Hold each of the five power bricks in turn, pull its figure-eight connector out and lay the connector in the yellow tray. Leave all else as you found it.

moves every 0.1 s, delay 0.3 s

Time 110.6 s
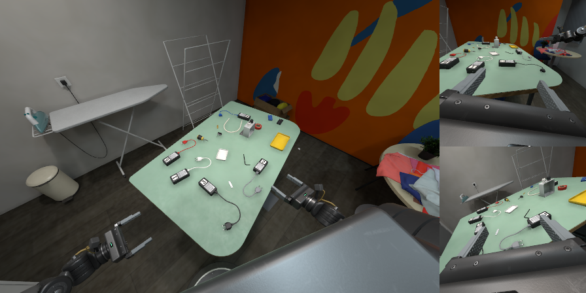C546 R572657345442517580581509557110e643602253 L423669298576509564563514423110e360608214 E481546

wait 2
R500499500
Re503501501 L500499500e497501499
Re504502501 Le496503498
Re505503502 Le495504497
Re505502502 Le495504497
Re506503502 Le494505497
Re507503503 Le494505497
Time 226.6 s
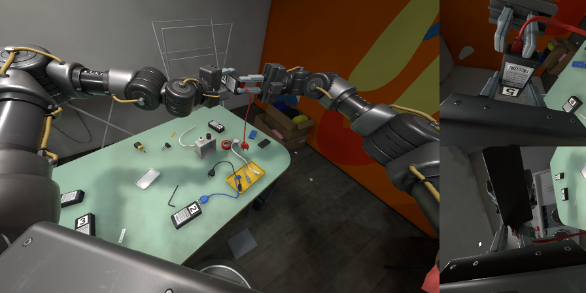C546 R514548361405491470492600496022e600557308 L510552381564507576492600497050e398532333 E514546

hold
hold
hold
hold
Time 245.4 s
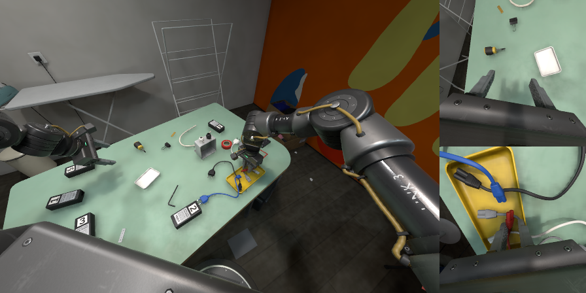C546 R534652357500600500435500576023e565548315 L387616349518585550551535422074e345564262 E514546

R501492500
R500482500
R500466500502500502500
R500453500503500503500
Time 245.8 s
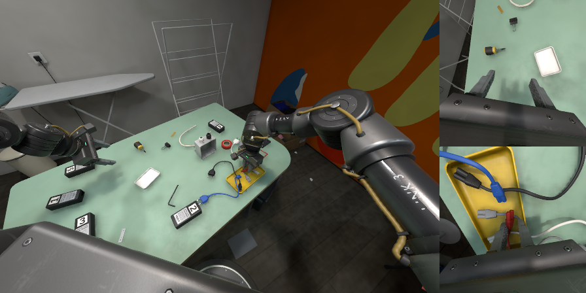C546 R534650357500600500436500576023e565547315 L387616349518585550551535422074e345564262 E514546

R501444499504500504500
R502441498504500505540
R503441498504500506540
R504443497504500506540
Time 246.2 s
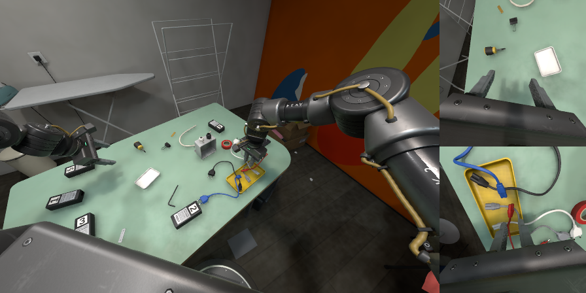C546 R533633357497600504436495576023e572533313 L387616349518585550551535422074e345564262 E514546

R508449494504500506540
R514456489504500506531
R522468483504499506500
R530478477504500506500
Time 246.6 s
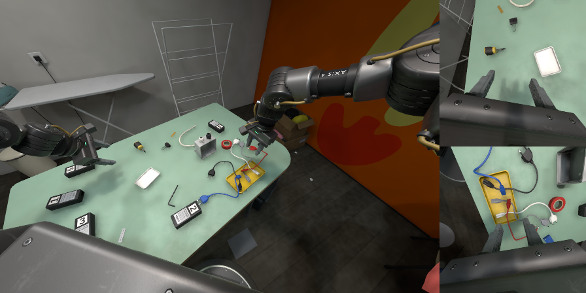C546 R536608355487599511437483575065e584517306 L387616349519585550551535422074e345564262 E514546

R537489472504500506500
R539495470503500505500
R532499475503500504500
R522500482502500503500
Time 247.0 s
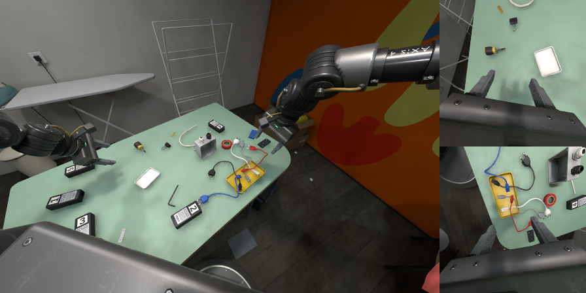C546 R547600347480597517438474574074e604511295 L387616349519585550551535422074e345564262 E514546

R510500491
R503500498
hold
hold
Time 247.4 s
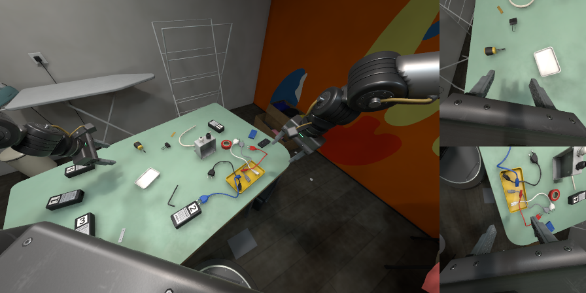C546 R557599339475595520439469573074e618512287 L387616349518585550551535422074e345564262 E514546

hold
hold
hold
hold
